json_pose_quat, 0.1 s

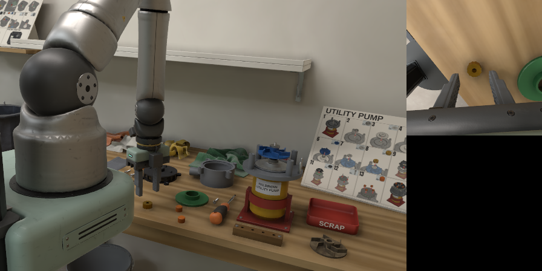R 372 83 55, 0 0 -100, 96 -28 0, 45. Base. Camera -325 -480 448, 84 48 -25, 51 -86 7
{"arm": {"position": [0.372, 0.083, 0.055], "rotation": [0.001, 0.800, 0.600, -0.001], "gripper": 0.045}, "base": [0.000, 0.000, 0.000]}

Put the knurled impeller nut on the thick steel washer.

{"arm": {"position": [0.373, 0.083, 0.052], "rotation": [0.001, 0.801, 0.599, -0.001]}}
